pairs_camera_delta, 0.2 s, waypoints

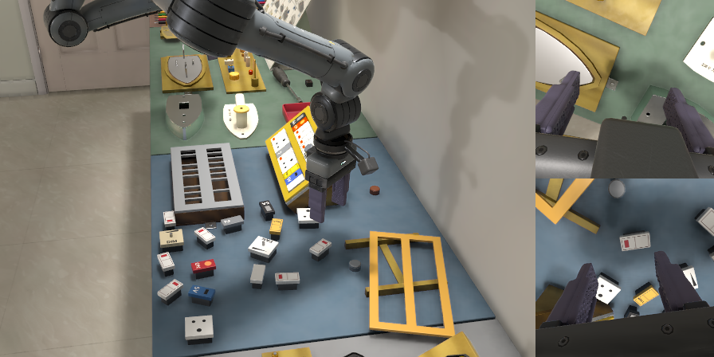R 116 53 1171, 0 84 54, -64 41 -65, 62. L -175 -380 1776, 6 75 66, 35 60 -71, 94. Base. Camera 789, 0 -84 -54

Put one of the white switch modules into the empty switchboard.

R: position x=-3 y=+7 z=+1 rotation rx=+0.0 ry=+0.4 rz=+0.3 | L: position x=+0 y=+0 z=+0 | base forward=+0 left=+0 turn_left=+0.0
